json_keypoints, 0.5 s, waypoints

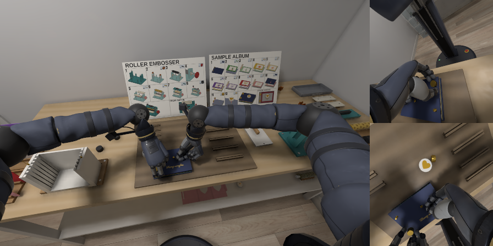R 446 -49 47, -22 68 -70, 21 -66 -72, 0, tips 16 41 124, 24 50 125, 5 46 122, -9 41 61, -21 40 55. L 411 52 48, 1 1 -100, 93 37 1, 24, tips 14 -27 125, 24 -66 126, 7 -66 125, -10 -42 60, -22 -41 55. Base. Head -10 46. Camera 129 -14 574, 69 -12 -72, -17 -98 0
{"right": {"points": [472.6, -130.9, 130.7, 444.2, -42.2, 54.3, 448.5, -55.5, 40.0], "thumb": [16.1, 40.9, 123.9], "index": [23.8, 50.3, 125.1], "middle": [5.1, 45.6, 122.2], "ring": [-9.4, 40.8, 60.5], "little": [-21.1, 40.2, 54.6]}, "left": {"points": [410.3, 50.7, 168.1, 431.6, 59.8, 48.3, 390.6, 43.2, 47.9], "thumb": [14.3, -26.7, 124.7], "index": [23.7, -66.3, 125.5], "middle": [6.6, -65.6, 125.0], "ring": [-9.8, -41.6, 59.8], "little": [-21.7, -41.0, 54.8]}, "base": [0.0, 0.0, 0.000], "head": [-0.175, 0.799]}

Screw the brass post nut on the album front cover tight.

{"right": {"points": [472.3, -131.2, 128.5, 443.8, -42.5, 52.3, 448.0, -55.7, 37.9], "thumb": [15.9, 44.1, 123.4], "index": [22.6, 48.1, 124.5], "middle": [5.7, 50.2, 124.7], "ring": [-9.5, 41.1, 60.6], "little": [-20.8, 40.2, 54.5]}, "left": {"points": [410.2, 50.8, 168.8, 421.2, 69.8, 48.8, 399.3, 31.7, 48.8], "thumb": [14.8, -27.1, 124.7], "index": [23.5, -66.5, 125.8], "middle": [6.5, -65.7, 124.9], "ring": [-9.8, -39.8, 64.3], "little": [-21.6, -40.2, 58.2]}}
